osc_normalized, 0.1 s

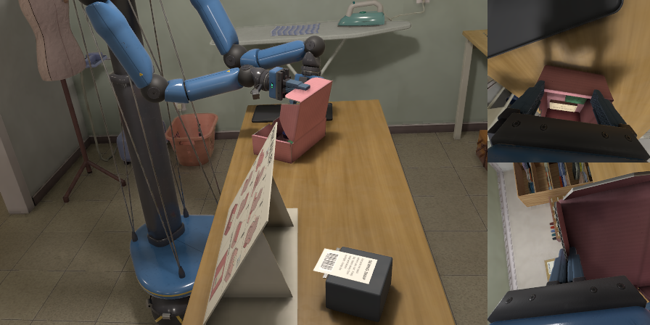R 618 107 218, 100 5 -8, -8 0 -100, 6. L 527 237 83, 2 -38 -92, 100 4 0, 89. Base. Camera 1409 -1092 749, -59 65 -48, 77 63 -10

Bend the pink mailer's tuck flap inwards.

[0.004, 0.002, -0.008, 0.003, -0.039, 0.001, 0.91, 0.000, 0.000, 0.000, 0.000, 0.000, 0.000, -0.91, 0.000, 0.000, 0.000]
